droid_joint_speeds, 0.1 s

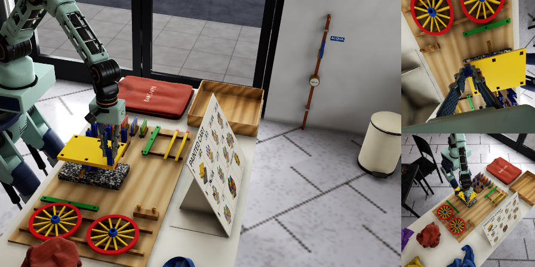R joints 26 38 -9 84 6 58 55, 508 -298 173, 1 -1 -100, -100 1 -1, 17. Torso joints 364. Base. Camera 955 -1403 1070, -12 81 -57, 98 19 7

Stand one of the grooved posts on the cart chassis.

[-0.02, -0.07, -0.01, 0.02, -0.01, 0.05, 0.02, 1.00, -0.001, 0.000, 0.000, 0.00]
